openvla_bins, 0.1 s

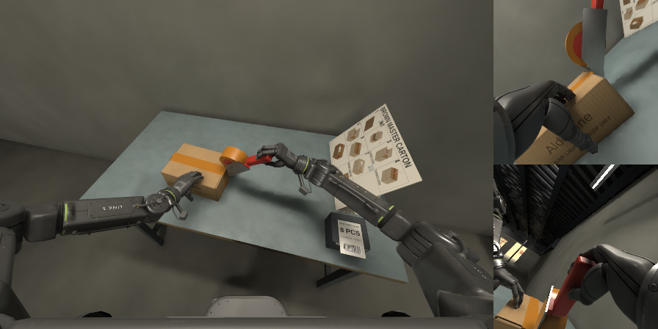R 44 -20 602, -87 9 48, -37 -76 -53, 17, tips 3 18 103, 21 48 103, 6 48 105, -8 36 47, -18 35 43. L -199 92 725, 18 26 95, -36 91 -19, 81, tips 13 10 103, 16 -85 105, 3 -89 106, -11 -90 102, -23 -88 85. Base. Head 0 50. Camera 706, 0 -64 -77

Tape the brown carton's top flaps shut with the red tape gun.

126 125 125 125 139 120 3 129 128 128 128 129 129 128 127 127 128 128 128 128 128 128 128 128 128 128 128 128 221 128 128 128 128 128 128 128 128 128 128 128 128 128 128 128 128 128 128 128 128
